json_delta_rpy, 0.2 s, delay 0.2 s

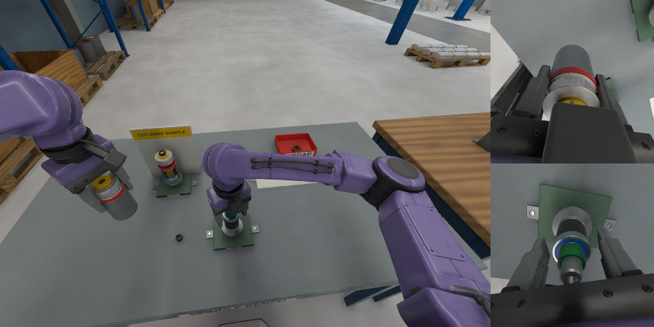R 409 -4 104, 1 0 -100, 35 -94 0, 62. L 407 242 247, 0 0 -100, 79 -61 0, 55. Base. Head -7 46. Camera 131 -9 593, 69 -8 -72, -12 -99 0

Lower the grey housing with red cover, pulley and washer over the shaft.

{"right": {"position": {"x": -0.2, "y": 0.3, "z": 6.9}}, "left": {"grip": 0.48}}
